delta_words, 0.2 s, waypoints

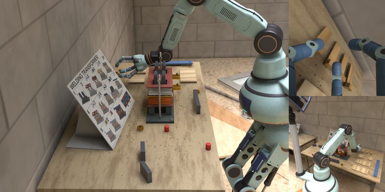R -152 717 1825, -92 37 7, -13 -48 87, 46, tips 0 -32 146, 26 15 146, -27 15 146. Base. Camera 802, -2 43 90, 100 4 0

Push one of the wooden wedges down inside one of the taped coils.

R left 9 down 24 away 1 tipnear 1 open 2t500500500i501501500m499501500 B500500500
